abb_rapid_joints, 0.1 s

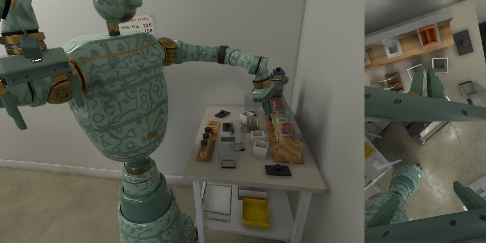R joints -36 99 84 132 -119 156 173, 250 -341 456, 0 0 -100, 0 -100 0, 110. L joints 69 64 -70 106 96 -103 68, 485 372 201, 23 14 -96, -9 -98 -16, 9. Torso joints 388. Base. Camera 730 -490 610, -58 68 -45, 79 61 -10
T_ROB_R: MoveAbsJ [-35.6,98.6,84.5,132.2,-119.2,155.7,172.7], vmax, fine, tool0;
T_ROB_R: g_MoveTo 110.0;
T_ROB_L: MoveAbsJ [69.0,63.7,-69.6,106.4,96.3,-103.4,67.5], vmax, fine, tool0;
T_ROB_L: g_MoveTo 9.5;
Set_torso [387.8];
Set_base [0.0,0.0,0.0];

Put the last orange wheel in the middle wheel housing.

T_ROB_L: MoveAbsJ [68.2,66.0,-70.4,110.2,101.2,-107.0,54.1], vmax, fine, tool0;
T_ROB_L: g_MoveTo 9.8;
Set_base [-0.1,-0.2,0.0];
